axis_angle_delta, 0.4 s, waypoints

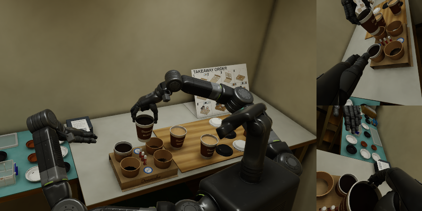R 542 75 252, 0 0 -100, 63 78 0, 76, tips 14 2 125, 24 94 126, 6 93 125, -10 43 56, -22 42 51. L 502 399 220, 0 0 -100, -43 90 0, 30, tips 56 -104 75, 26 -143 96, 4 -153 102, -18 -145 97, -40 -123 85. Base. Camera -311 611 933, 70 -49 -51, -54 -84 7

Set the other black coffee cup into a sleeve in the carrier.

right position: -5.5 9.8 -3.1; rotation: 0.96 -0.23 0.13 0.2; gripper: 6.1; thumb: 0.0 1.8 0.0; index: 0.0 -0.8 0.0; middle: 0.0 -1.0 -0.1; ring: 0.0 -0.1 0.0; little: 0.1 0.0 0.0
left position: 0.0 0.0 0.0; rotation: 0.98 -0.21 0.02 0.1; gripper: 2.9; thumb: 0.0 0.0 0.0; index: 0.0 0.0 0.0; middle: 0.0 0.0 0.0; little: 0.0 0.0 0.0
base: 0.0 0.0 0.0
